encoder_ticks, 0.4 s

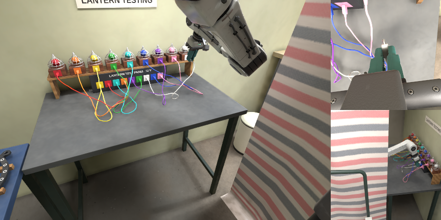R joints 85 51 -77 104 54 -86 1, 809 -322 1004, 38 6 -92, 14 -99 -1, 11. Torso joints 554. Base. Camera -33 187 1309, 76 -33 -56, -39 -92 1
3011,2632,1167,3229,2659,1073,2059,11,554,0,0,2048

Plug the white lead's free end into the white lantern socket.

2869,2691,1214,2989,2651,1175,2078,0,553,0,0,2048
